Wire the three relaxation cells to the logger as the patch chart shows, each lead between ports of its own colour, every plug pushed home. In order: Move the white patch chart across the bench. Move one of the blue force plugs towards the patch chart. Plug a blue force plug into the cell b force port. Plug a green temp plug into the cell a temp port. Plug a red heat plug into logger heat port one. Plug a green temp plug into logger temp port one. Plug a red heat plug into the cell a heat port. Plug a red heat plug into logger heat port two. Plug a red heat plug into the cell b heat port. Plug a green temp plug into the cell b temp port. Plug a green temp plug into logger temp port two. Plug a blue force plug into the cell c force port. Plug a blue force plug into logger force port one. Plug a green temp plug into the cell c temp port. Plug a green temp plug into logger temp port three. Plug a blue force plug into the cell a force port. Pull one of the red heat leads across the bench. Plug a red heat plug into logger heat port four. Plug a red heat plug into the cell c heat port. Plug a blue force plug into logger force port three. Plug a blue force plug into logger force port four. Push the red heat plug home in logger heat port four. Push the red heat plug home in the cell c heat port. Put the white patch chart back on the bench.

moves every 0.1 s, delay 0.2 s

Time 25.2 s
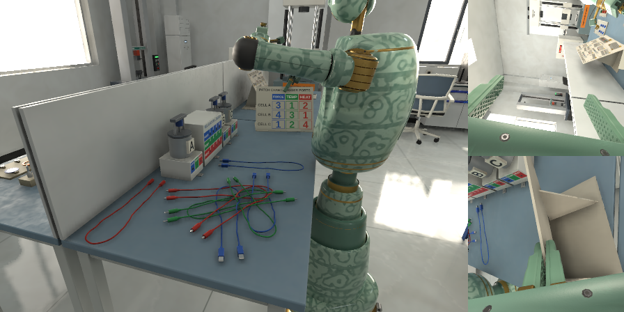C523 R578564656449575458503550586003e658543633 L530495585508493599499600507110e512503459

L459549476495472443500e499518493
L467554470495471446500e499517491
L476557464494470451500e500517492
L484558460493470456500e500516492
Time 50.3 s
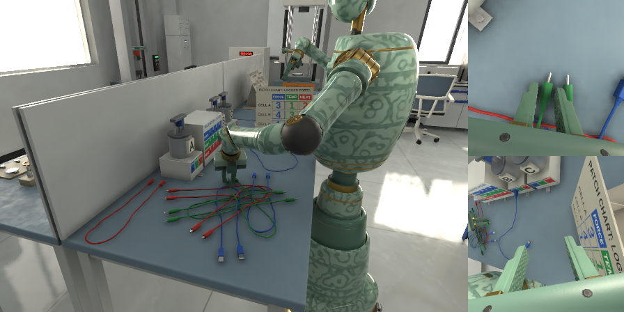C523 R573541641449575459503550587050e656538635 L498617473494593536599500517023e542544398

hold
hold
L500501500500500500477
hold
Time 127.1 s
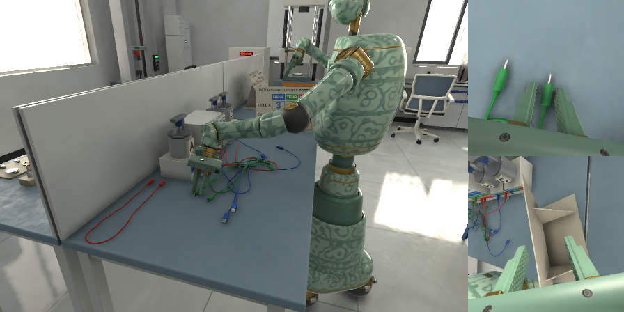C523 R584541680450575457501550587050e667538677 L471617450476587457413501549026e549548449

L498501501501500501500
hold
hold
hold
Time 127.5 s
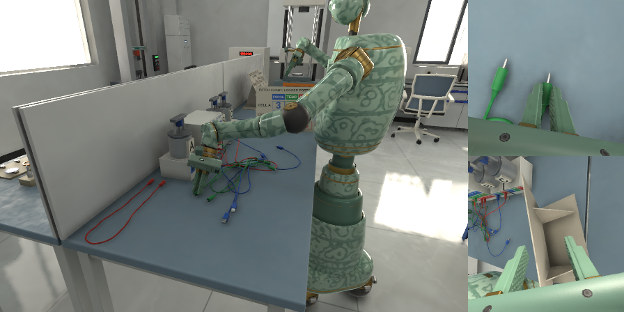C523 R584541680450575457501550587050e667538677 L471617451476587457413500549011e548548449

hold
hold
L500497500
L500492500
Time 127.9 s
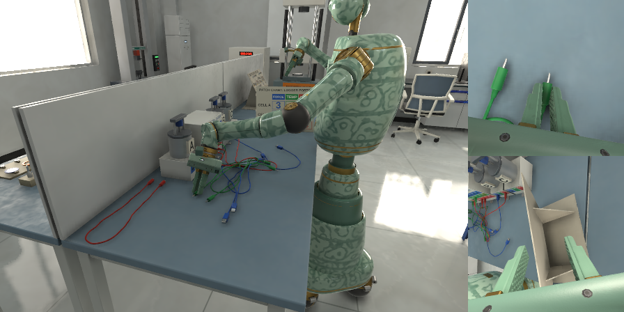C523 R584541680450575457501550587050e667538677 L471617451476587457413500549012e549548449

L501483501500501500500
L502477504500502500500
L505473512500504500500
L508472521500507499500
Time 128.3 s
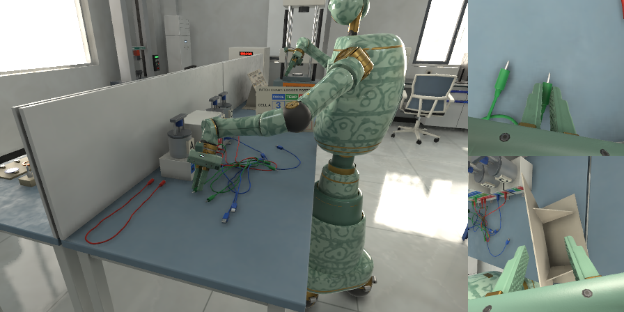C523 R584541680450575457501550587050e667538677 L471612451475587457413500550012e549546447

L511473532500511499500
L514475540500514500500
L516477545500516500500e498493498
L517479548500517499500
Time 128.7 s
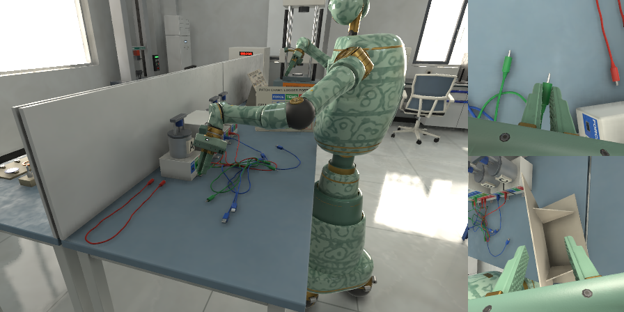C523 R584541680450575457501550587050e667538677 L475601462470587461421500561012e550543443

L517484549500517499500
L517488550500517500500
L518492551500516500500
L518495553500516500500
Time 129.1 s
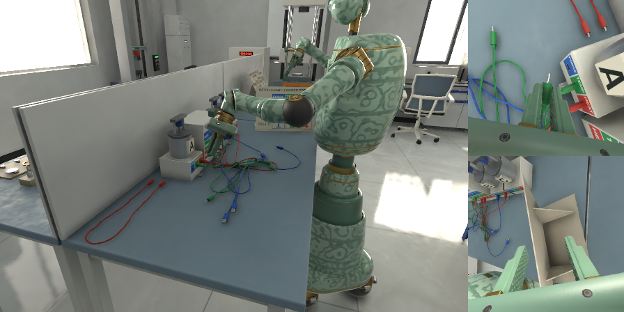C523 R584541680450575457501550587050e667538677 L482593483461587470438500579012e549541443

L518496552500517499500
L519496552500517499500
L519497552500516500500
L519497552500516500500
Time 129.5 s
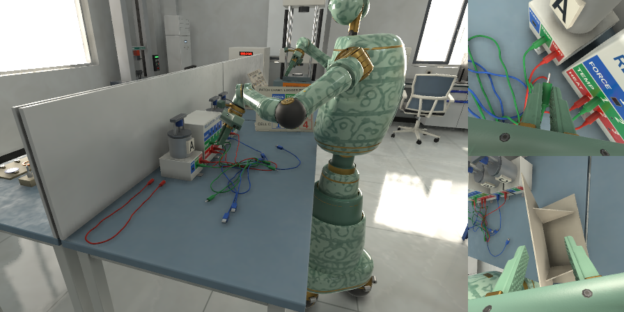C523 R584541680450575457501550587050e667538677 L489590506455587480460500592012e546544450

L519497553501517500500
L519498552501517500500
L519501552500517500500
L519505551500517500500
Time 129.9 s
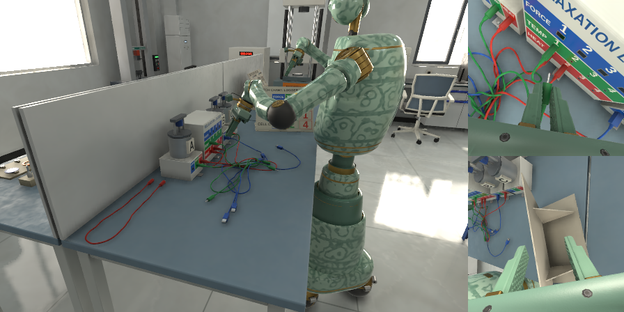C523 R584541680450575458501550587050e667538677 L497589529452587492484500599012e541548461

L518510550501516500500
L518514550501516500500
L517516548500516500500e500509530
L515518544500515500500
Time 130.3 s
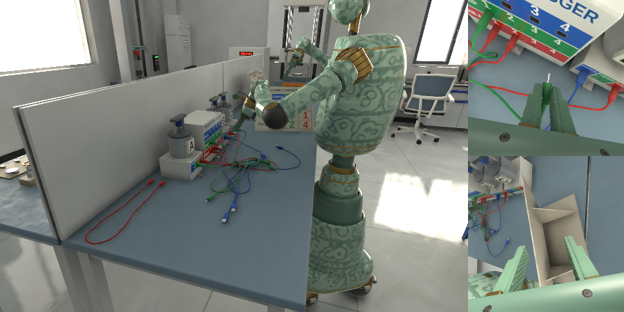C523 R584541680450575458501550587050e667538677 L505592551451587504509500600012e539553476

L507519537501512500500
L500521529501508500500
L492520519501505500500
L487517510
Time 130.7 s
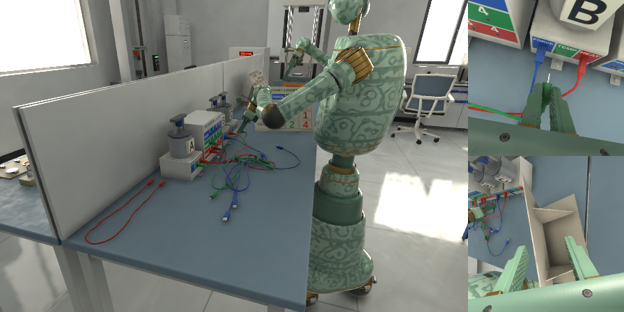C523 R584541680450575458501550587050e667538677 L510601569453587513528501596012e539557488

L487512505
L489507503
L493502503501500500500
L497500502
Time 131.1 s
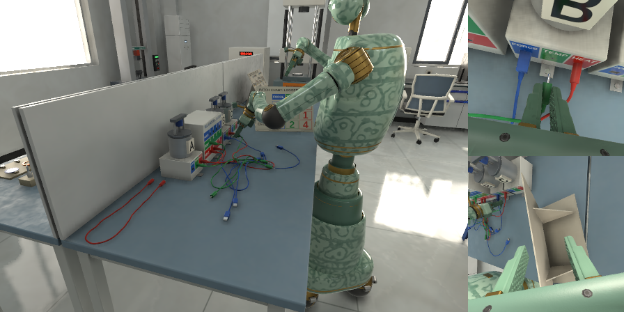C523 R584541680450575458501550587050e667538677 L505608573454587515531501595012e540559493

L499499501
hold
hold
hold
hold
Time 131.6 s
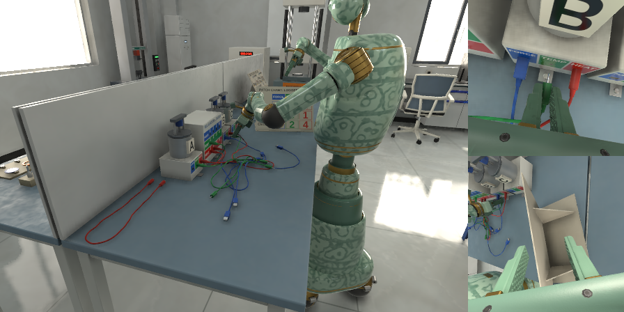C523 R584541680450575457501550587050e667538677 L503608574454587515532500595012e540558494

hold
L499500500
L498500500
L496500501
L495500502500500501500
L495499502
L496499501
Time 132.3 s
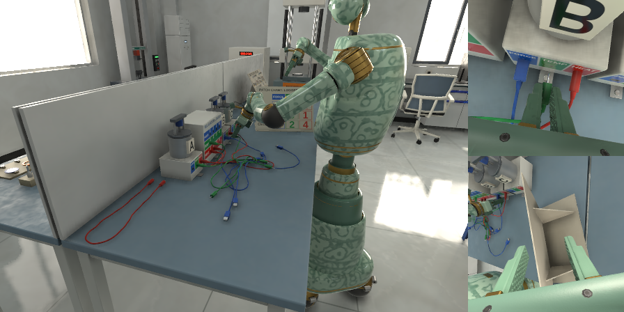C523 R584541680450575457501550587050e667538677 L502608574454587515531500595012e540558494

L496500501500500500500
L496500501
hold
L498499501
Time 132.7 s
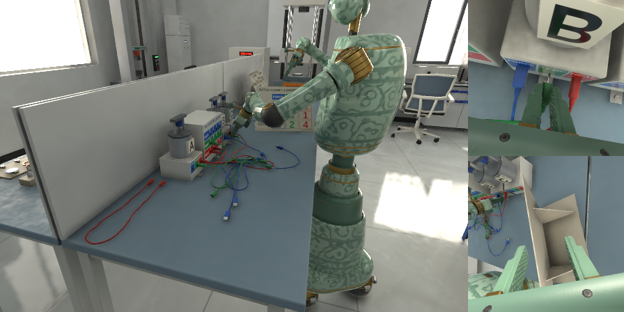C523 R584541680450575457501550587050e667538677 L500608575453587515532501595012e540558495

hold
L499500500
hold
hold
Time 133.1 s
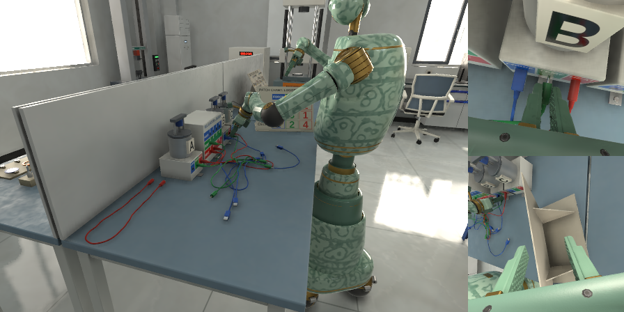C523 R584541680450575457501550587050e667538677 L499608575453587515532501595012e540557496

L498500501
L496500501
L494500502
L492500503
L492500503
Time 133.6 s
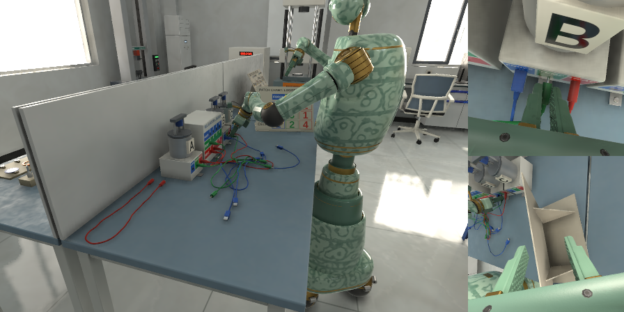C523 R584541680450575457501550587050e667538677 L499608575453587515532501595012e540557496

L490500503
L490500503
L491500503
hold
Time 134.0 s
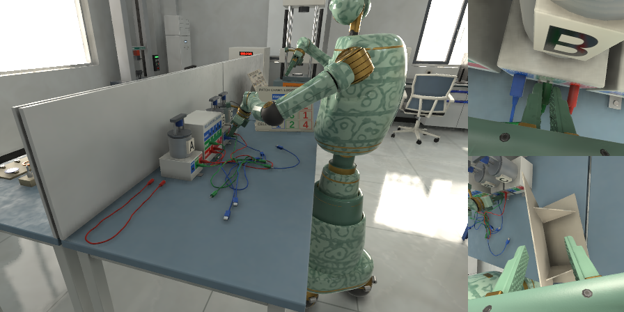C523 R585541680450575458501550587050e667538677 L497608576454588515532501595012e539557497

hold
hold
L497500501
L501500499
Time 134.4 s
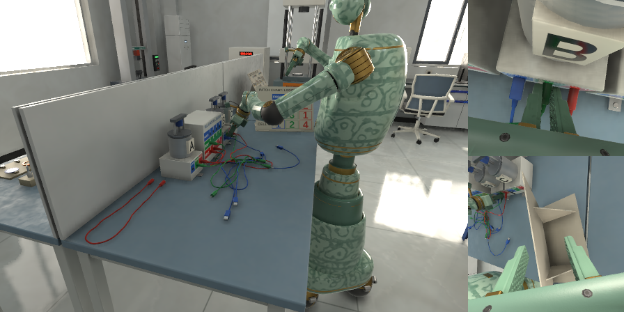C523 R585541680450575458501550587050e667538677 L497608576454588514532501595012e539556498

hold
L502500500
hold
hold
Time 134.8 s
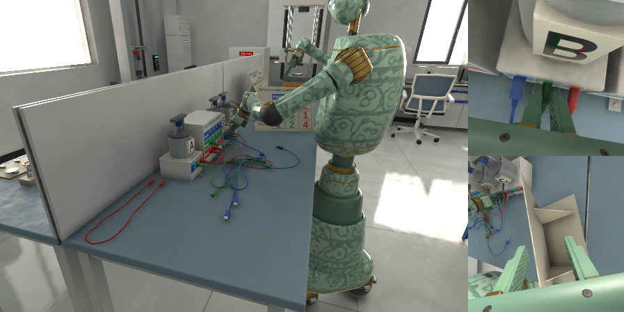C523 R584541680450575457501550587050e667538677 L497608576453587515532501595012e539557497

L501500500500500500518
hold
hold
hold
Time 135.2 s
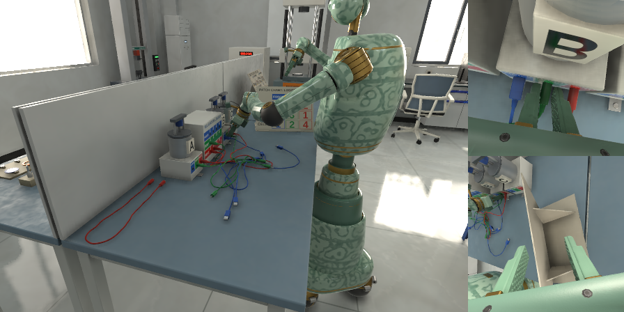C523 R584541680450575457501550587050e667538677 L497608576453587515532501595030e539557497

L501499499e498497499
L503496499
L505492498
L508488497500501500500
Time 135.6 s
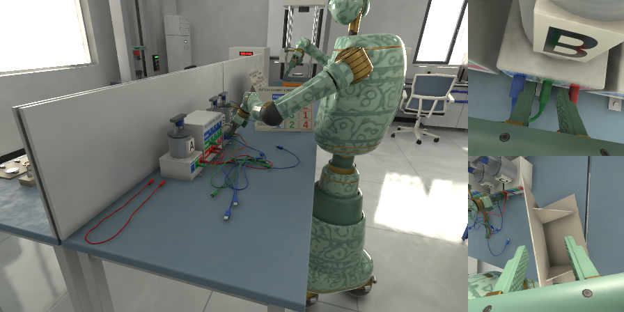C523 R584541680450575457501550587050e667538677 L497608576453587515532501595030e539557497

L511483495500502500500
L513482493500506500500
L514485492499511499500
L512491490499517499500
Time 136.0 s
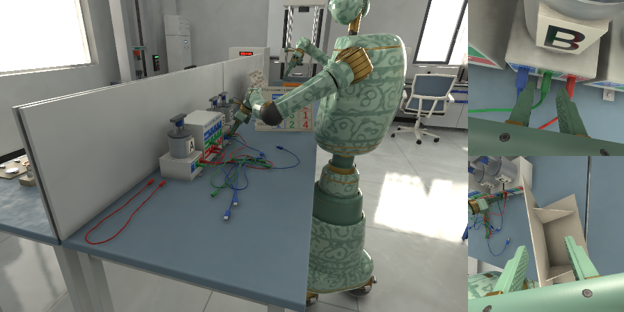C523 R584541680450575457501550587050e667538677 L501602574453587516534501594030e538556494

L510496489500522500500
L509499488500525500500
L509500488500526499500
L509500488500527499500
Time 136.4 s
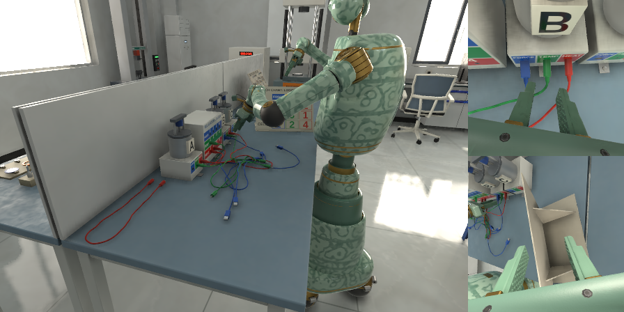C523 R584541680450575457501550587050e667538677 L506599570460587528559501581030e538554484

L509500487500527500500
L509501487499526500500
L510501487499526499500
L510500487500527499500
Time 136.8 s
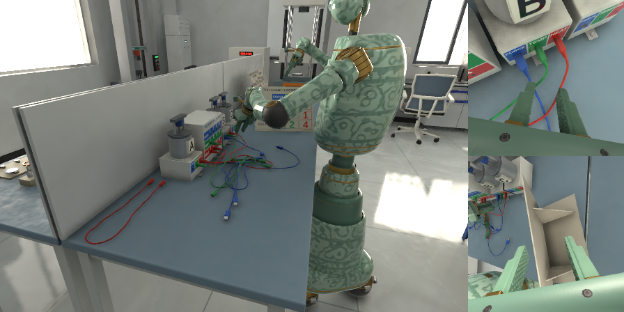C523 R584541680450575457501550587050e667538677 L510599564474588541586501552030e539551472

L510500486500527500500
L510501486499526500500
L510501486499527500500
L510500485500527500500
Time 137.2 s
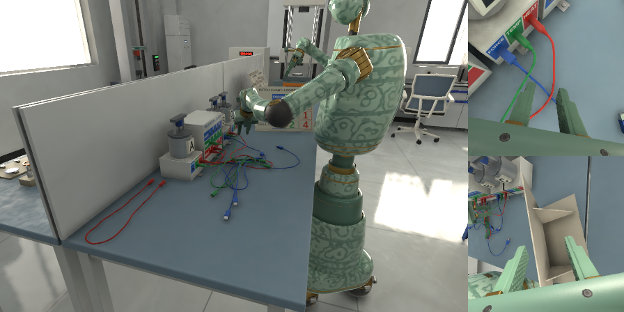C523 R584541680450575457501550587050e667538677 L514599559492588547599501514030e540548464

L510500484500527500500
L510501485499527500500
L509501485499526501500
L509500484499526501500
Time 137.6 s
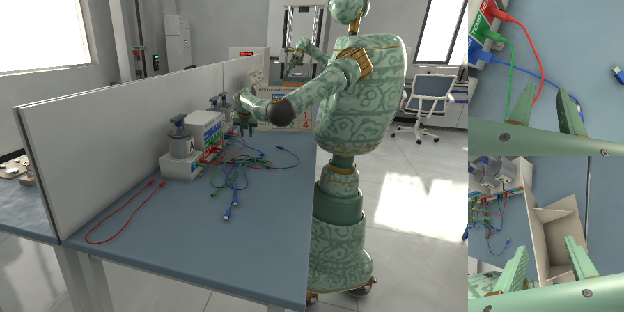C523 R584541680450575457501550587050e667538677 L519600552512588545597500474030e540546461

L509500483499526500500
L509501484499527500500
L509501484499527500500
L509501483499526501500
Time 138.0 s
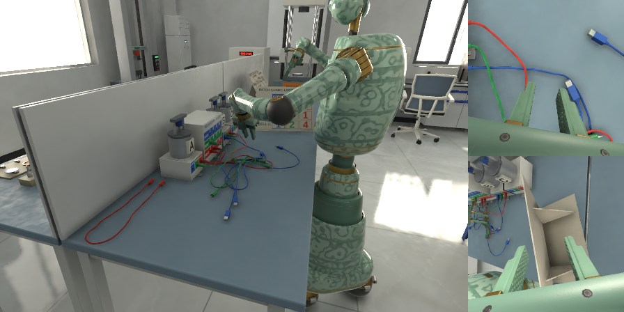C523 R584541680450575457501550587050e667538677 L523600545527589536579500439030e540545460

L509501483500526501500
L508501483500526501500
L508501482499527501500
L508501482499527501500
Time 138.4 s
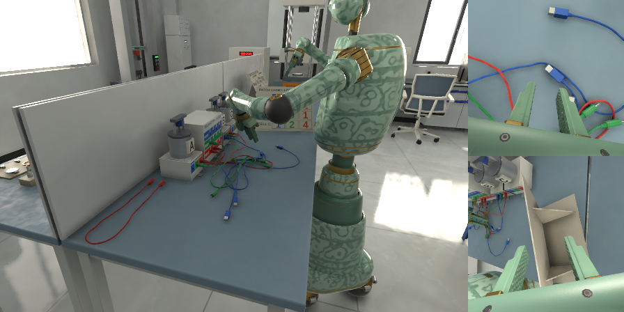C523 R584541680450575457501550587050e667538677 L527600538539589523549501413030e539544461

L507501483499526500500
L507501483499526500500
L507501483500526501500
L507501482500526501500
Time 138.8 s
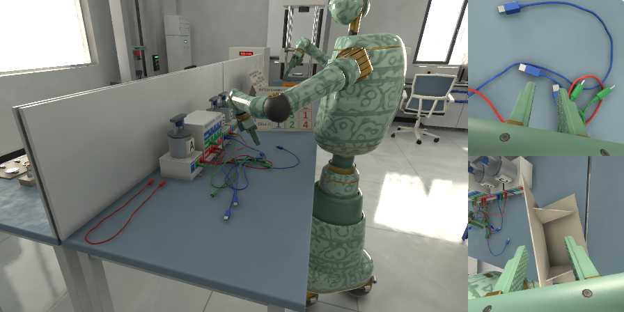C523 R584541680450575457501550587050e667538677 L530601530544590505511500401030e538543463

L507501482499526501500
L506502484500525501500
L504505486500522501500
L503508488499517500500
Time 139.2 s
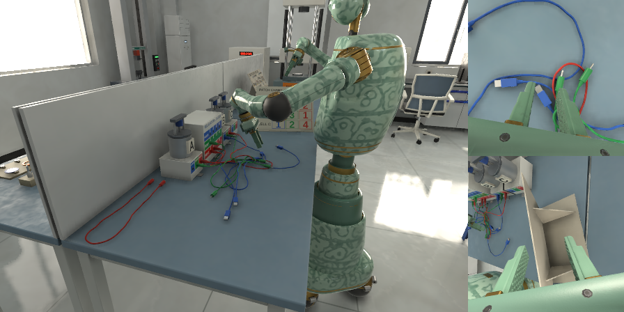C523 R584541680450575457501550587050e667538677 L533601523541590488472500404030e538542463

L503510492499512500500
L502509496500506500500
L501507499
L500504500
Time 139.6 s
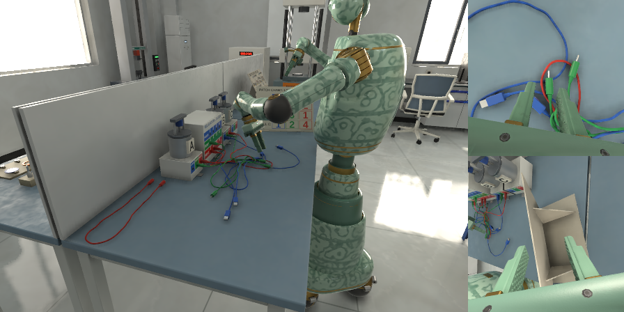C523 R584541680450575457501550587050e667538677 L534605519537590479450500413030e538544463

L500501500500500501500
hold
L500500499500500500500
hold
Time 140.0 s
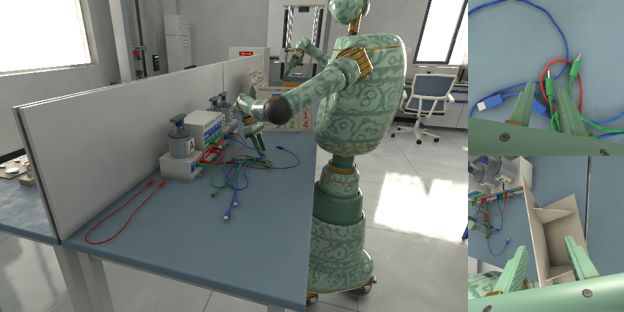C523 R584541680450575457501550587050e667538677 L534606519537591479450500414030e539545463

L500500500500500500489
L500500499502499500500
L501501498504497499500
L502503496507493499500
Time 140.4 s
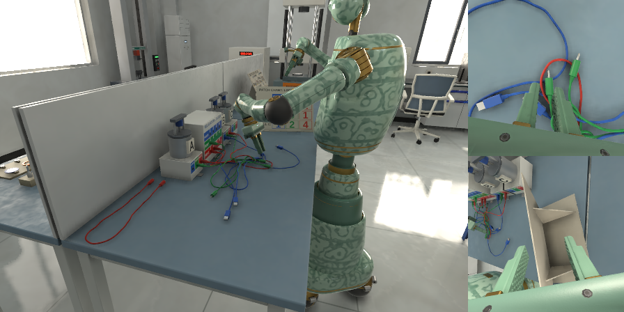C523 R584541680450575457501550587050e667538677 L534607519537591479450500413019e539545463

L501505495510491499500
L501506494512490499500
L501506494512489500500
L500507495511489500500
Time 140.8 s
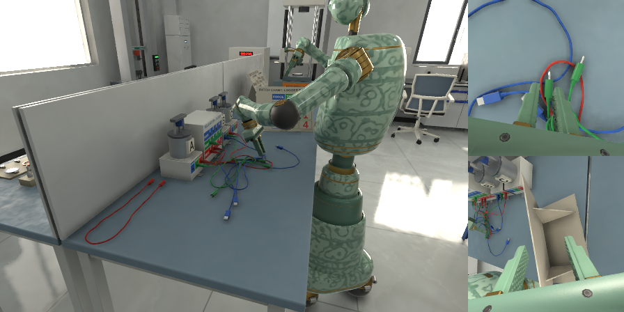C523 R584541680450575457501550587050e667538677 L534608517540592494459512409019e543547457

L500508496510490500500
L500510498507493501500
L501511500503497501500
L501510502501499500500
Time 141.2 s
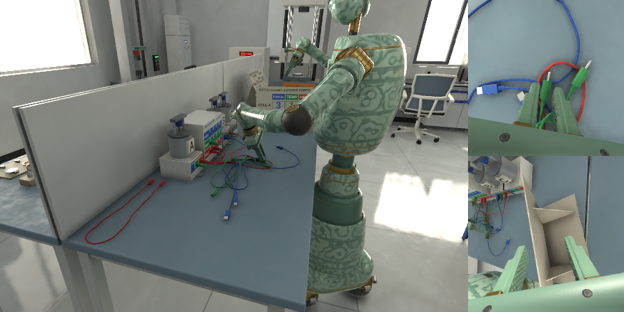C523 R584541680450575457501550587050e667538677 L534612515539591514473526407019e551549447

L501509503
L501506502
L501503501
L500501500
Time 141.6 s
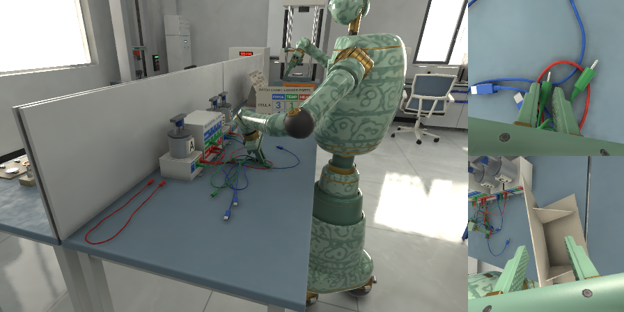C523 R584541680450575457501550587050e667538677 L535616516539591516475528407019e552551447

hold
L500500500
hold
L500500500500500500481
hold
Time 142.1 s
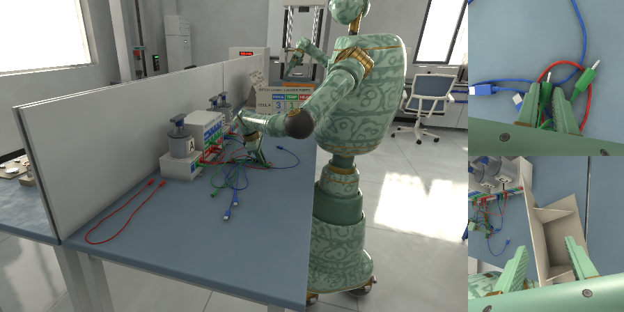C523 R584541680450575457501550587050e667538677 L535617516538591516475527407019e553552447

L500500501
hold
hold
hold
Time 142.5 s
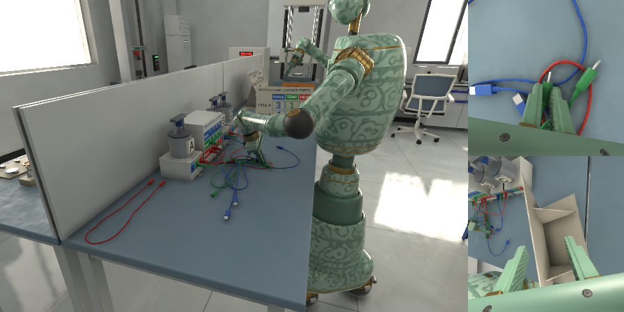C523 R584541680450575457501550587050e667538677 L535617516539591516475527407011e552552447

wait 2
L501496500
L501491500
L500484500500499500500
L499479500500497500500
L498478501500492500500
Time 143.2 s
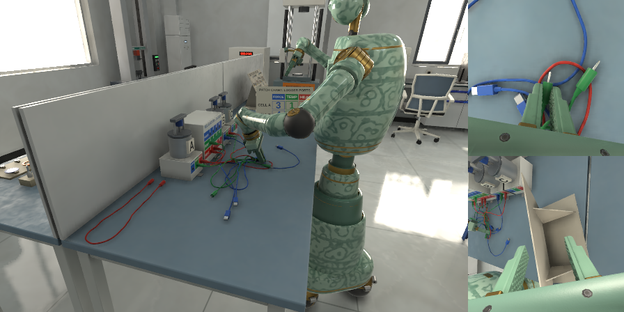C523 R584541680450575457501550587050e667538677 L535615516538591516475527407011e552551447

L496480502499487500500
L493485503498481499500
L491490504498477499500
L490493504498474499500
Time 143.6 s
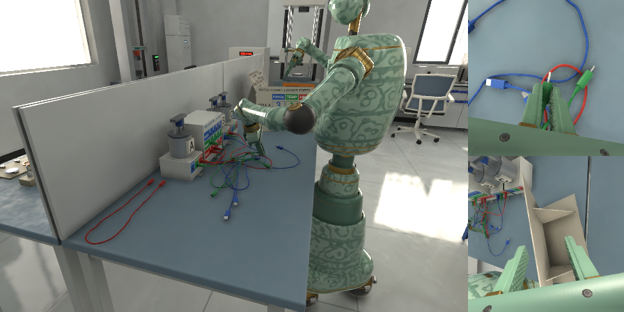C523 R584541680450575457501550587050e667538677 L534606517536591520486527405011e552547444

L490495505498473499500
L489495505498473499500
L489495504498474499500
L489495504498473498500
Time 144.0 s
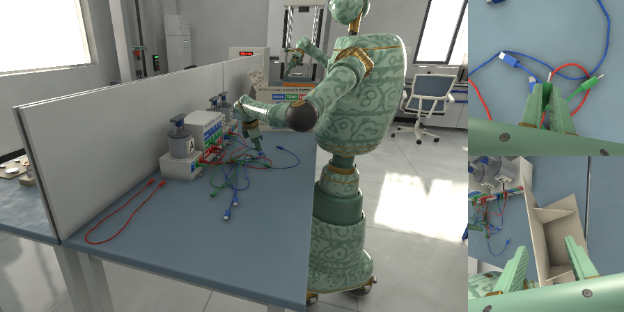C523 R584541680450575457501550587050e667538677 L529603519528592529523523405011e553544442

L489495504498473498500
L489495503499473498500
L489495503499473498500
L489495503499473498500
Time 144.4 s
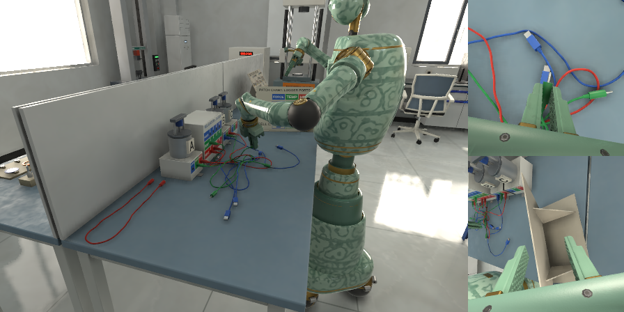C523 R584541680450575457501550587050e667538677 L524601521517592535559519422011e553542440

L489494503499474498500
L490495503499474497500
L489495503500473497500
L489495503500473498500
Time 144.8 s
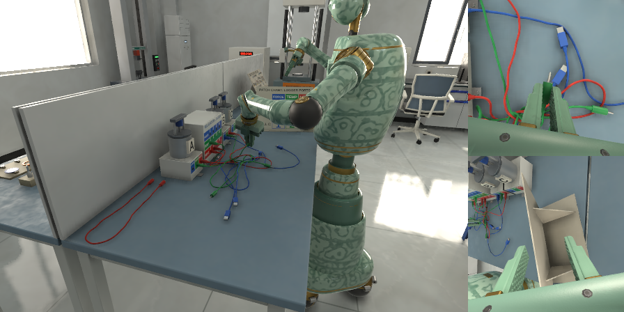C523 R584541680450575457501550587050e667538677 L520599522505592538586516451011e554541439

L489494502500473498500
L489494502500473497500
L489495502501473497500
L489495502501473497500
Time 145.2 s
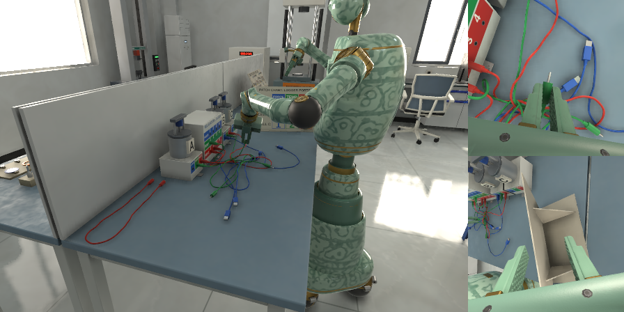C523 R584541680450575457501550587050e667538677 L515597523492593537599512489011e553541439

L490494502501473498500
L490494502501473498500
L490495502501472498500
L489495502502473498500
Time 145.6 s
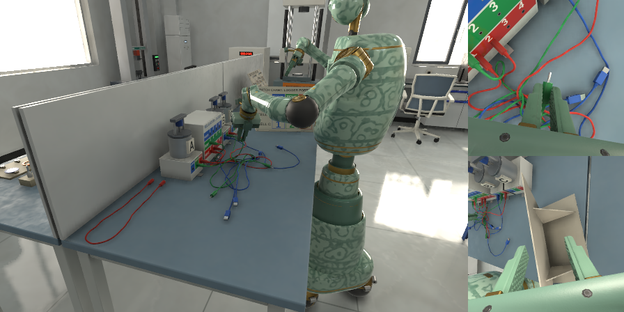C523 R584541680450575457501550587050e667538677 L510594524482593533595508530011e552541441

L489495501502473498500
L490495501502473498500
L491495502502473499500
L489495501502474499500
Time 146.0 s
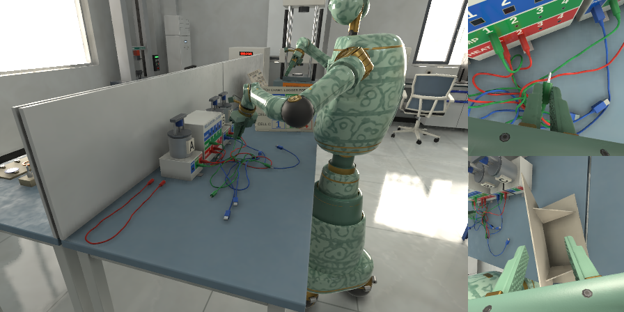C523 R584541680450575457501550587050e667538677 L505592525472593526575505566011e549542444

L489498502502476499500
L487504503502480499500
L485509504501485500500
L484513504501491500500
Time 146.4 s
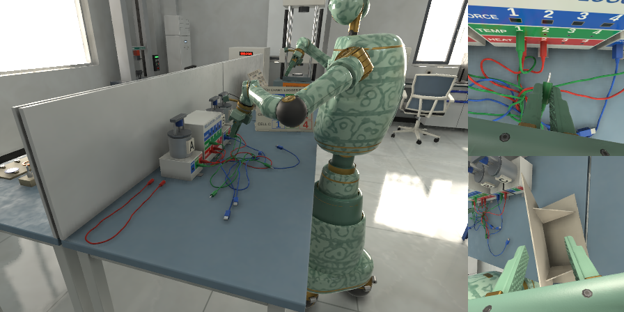C523 R584541680450575458501550587050e667538677 L500591526465592516545501589011e545543449

L484514505
L486511504
L489507503500500501500
L493503502
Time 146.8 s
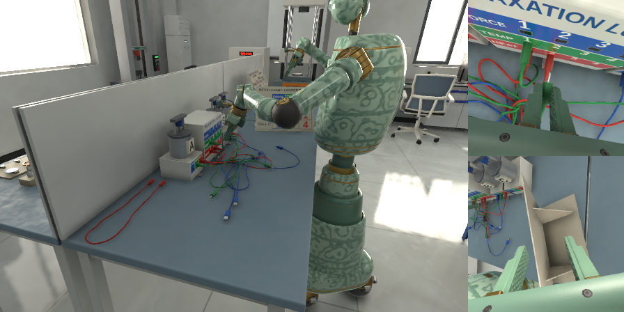C523 R584541680450575458501550587050e667538677 L493596528464592512531500595011e543546455

L496501502
hold
hold
hold
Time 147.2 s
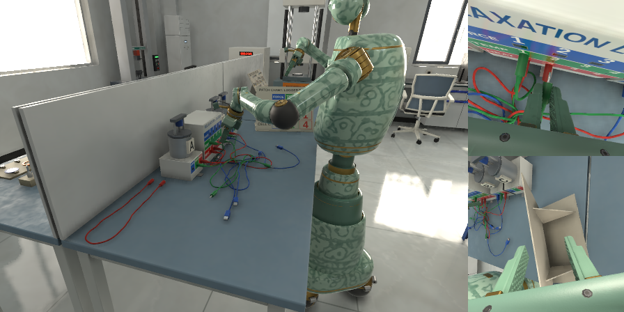C523 R584541680450575457501550587050e667538677 L490598529463592512531500595011e543547457

hold
L499499500
L498499500
L496500501500499500500
L495500502499499500500
